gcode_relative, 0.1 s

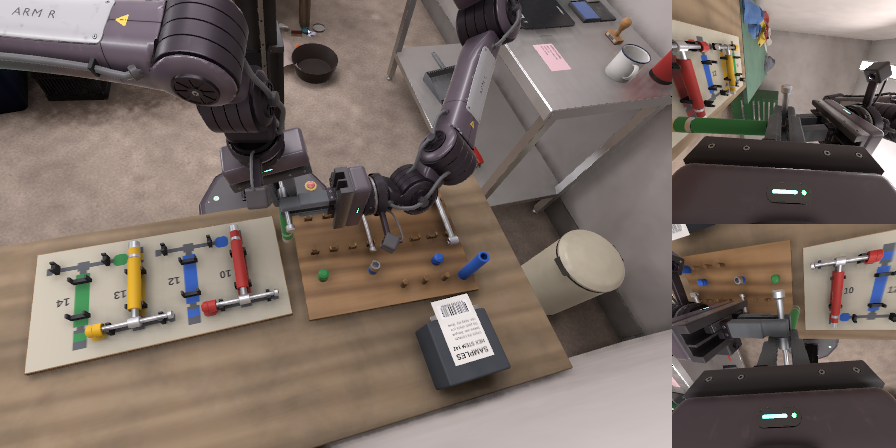R 437 -1 1023, 0 24 -97, -1 -97 -24, 17. L 460 1 1025, 0 -100 0, 0 0 100, 7. Base. Camera 754 -50 1522, -44 21 -87, 23 97 11

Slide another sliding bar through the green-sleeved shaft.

T1 G91 G1 X0.0 Y0.0 Z0.0 A0.0 B0.0 C0.0 S32.0
T2 G91 G1 X0.0 Y0.0 Z0.0 A0.0 B0.0 C0.0 S0.1
